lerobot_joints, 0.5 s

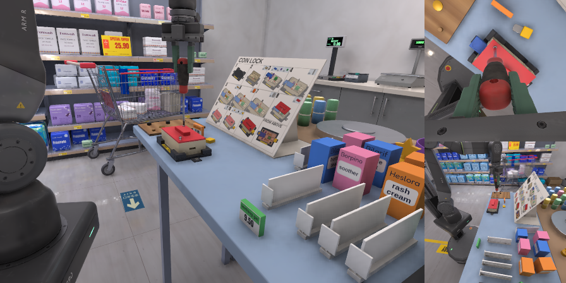R joints -51 19 74 0 86 164, 395 314 227, 0 1 -100, 92 -39 0, 31. Torso joints 378. Base. Camera 370 -440 266, 14 93 -33, 99 -14 3
{"j1.pos": -51.2, "j2.pos": 19.3, "j3.pos": 73.8, "j4.pos": 0.2, "j5.pos": 86.3, "j6.pos": 164.4, "grip.pos": 28, "t1.pos": 377.9, "forward.pos": 0.0, "left.pos": 0.0, "turn_left.pos": 0.0}

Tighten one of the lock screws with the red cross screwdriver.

{"j1.pos": -51.3, "j2.pos": 19.4, "j3.pos": 72.9, "j4.pos": 0.4, "j5.pos": 87.6, "j6.pos": 113.4, "grip.pos": 0, "t1.pos": 378.0, "forward.pos": -0.3, "left.pos": 0.2, "turn_left.pos": 0.0}
